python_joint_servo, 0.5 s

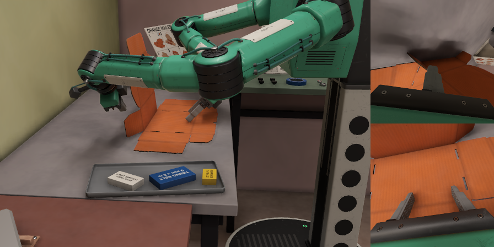R joints 75 15 -117 127 24 -102 127, 426 -35 18, 67 -8 -74, -12 -99 0, 80. L joints 70 38 -77 75 118 -76 30, 643 147 97, -23 -66 -72, 11 -75 65, 0. Torso joints 645. Base. Camera 458 1380 465, -1 -95 -32, -100 1 1
right.servo_j([1.301, 0.270, -2.040, 2.219, 0.426, -1.775, 2.212])
right.gripper.move(0.080)
left.servo_j([1.218, 0.670, -1.341, 1.317, 2.064, -1.324, 0.520])
left.gripper.move(0.000)
torso.move(0.645)
base.move(0.000, 0.000, 0.000)

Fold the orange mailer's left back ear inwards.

right.servo_j([1.289, 0.283, -2.043, 2.207, 0.417, -1.741, 2.222])
left.servo_j([1.188, 0.607, -1.371, 1.290, 1.995, -1.293, 0.536])
torso.move(0.644)
